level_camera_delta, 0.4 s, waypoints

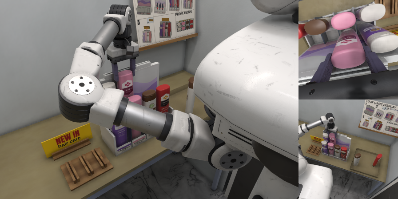R -96 392 739, 0 100 0, -81 0 -59, 62. Base. Camera 701, 0 57 82, 100 0 0

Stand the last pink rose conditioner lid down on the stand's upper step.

R500527500500500500494 B500500500
